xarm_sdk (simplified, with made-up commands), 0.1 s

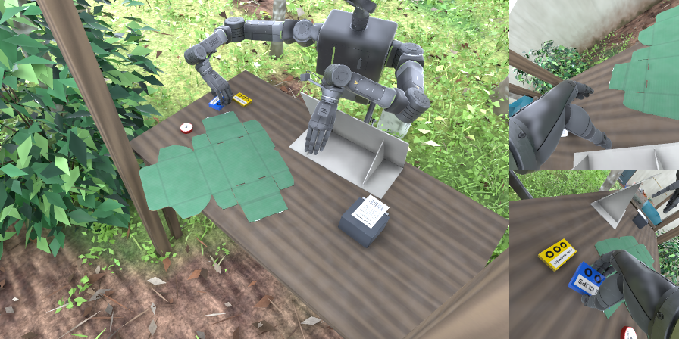R 403 -467 864, 0 0 -100, 8 100 0, 53, tips 16 12 124, 21 81 125, 4 81 125, -12 80 122, -28 77 109. L 604 26 1013, 0 0 -100, -100 0 0, 96, tips 15 12 123, 21 -106 124, 4 -106 125, -13 -107 122, -28 -104 102. Base. Camera 1471 229 1898, -57 -28 -77, -44 90 -1
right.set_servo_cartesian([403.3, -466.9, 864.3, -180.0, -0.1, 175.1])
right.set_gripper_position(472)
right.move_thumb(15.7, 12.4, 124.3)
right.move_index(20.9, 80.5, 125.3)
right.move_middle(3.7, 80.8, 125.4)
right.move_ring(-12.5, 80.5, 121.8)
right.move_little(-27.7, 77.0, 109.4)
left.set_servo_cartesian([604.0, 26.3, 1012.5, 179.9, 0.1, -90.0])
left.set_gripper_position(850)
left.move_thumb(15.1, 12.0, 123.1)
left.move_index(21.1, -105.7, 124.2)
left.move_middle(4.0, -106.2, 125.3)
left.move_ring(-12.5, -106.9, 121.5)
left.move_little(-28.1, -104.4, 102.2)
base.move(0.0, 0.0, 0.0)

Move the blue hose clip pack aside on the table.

right.set_servo_cartesian([411.7, -517.4, 853.7, -179.5, 0.0, 167.1])
right.set_gripper_position(340)
right.move_thumb(15.5, 27.4, 122.4)
right.move_index(20.8, 71.7, 124.5)
right.move_middle(3.8, 77.5, 124.0)
right.move_ring(-12.3, 78.3, 121.6)
right.move_little(-27.6, 76.8, 109.4)
left.set_servo_cartesian([603.9, 26.3, 1012.6, 179.9, 0.0, -90.0])
